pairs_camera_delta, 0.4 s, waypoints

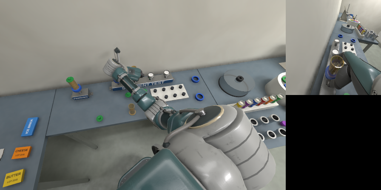R -51 -127 806, -2 13 99, 100 -1 2, 49, tips 14 10 125, 24 73 126, 6 76 126, -10 42 56, -22 42 51. Base. Head -38 58. Camera 708, 0 -53 -85

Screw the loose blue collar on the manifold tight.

position x=+0 y=+0 z=+0 rotation rx=+0.8 ry=-26.7 rz=-42.2 grip=+11 thumb thumb_x=+1 thumb_y=-3 thumb_z=+0 index index_x=+0 index_y=+9 index_z=+0 middle middle_x=+0 middle_y=+7 middle_z=+0 ring ring_x=+0 ring_y=-2 ring_z=+6 little little_x=+0 little_y=-1 little_z=+3 | base forward=+0 left=+0 turn_left=+0.0
